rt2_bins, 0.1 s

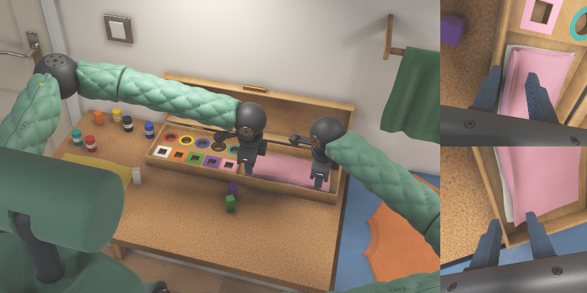R 732 -368 880, 22 0 -98, 98 -1 22, 31. L 732 -169 879, 22 0 -97, 97 0 22, 31. Base. Camera -289 -382 1882, 71 21 -67, 29 -96 0

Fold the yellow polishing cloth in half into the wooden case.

0 125 131 134 128 130 128 175 125 131 134 128 130 128 173 128 128 128
